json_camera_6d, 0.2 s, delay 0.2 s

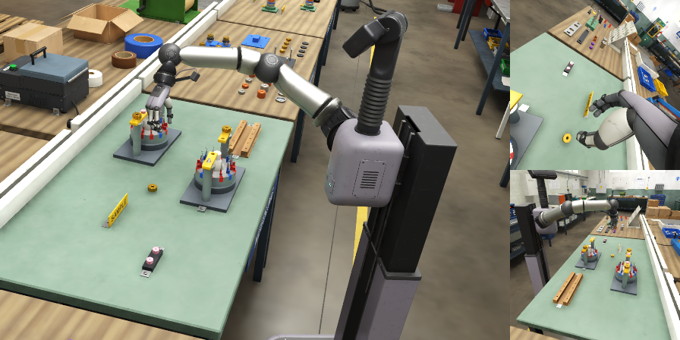R -268 -134 1645, 10 83 54, -53 51 -68, 37, tips 13 14 104, 20 64 105, 5 64 105, -8 34 55. Base. Camera 1000, 11 -85 -51
{"arm": {"position": [-0.268, -0.134, 1.645], "rotation": [0.843, 0.215, -0.494, -0.528, 0.508, -0.680], "gripper": 0.037, "thumb": [0.013, 0.014, 0.104], "index": [0.020, 0.064, 0.105], "middle": [0.005, 0.064, 0.105], "ring": [-0.008, 0.034, 0.055]}, "base": [0.000, 0.000, 0.000]}

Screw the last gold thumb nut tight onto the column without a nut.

{"arm": {"position": [-0.297, -0.144, 1.654], "rotation": [0.918, 0.270, -0.291, -0.388, 0.448, -0.806], "gripper": 0.038, "thumb": [0.013, 0.014, 0.104], "index": [0.019, 0.064, 0.105], "middle": [0.005, 0.064, 0.105], "ring": [-0.008, 0.034, 0.055]}, "base": [0.000, 0.000, 0.000]}
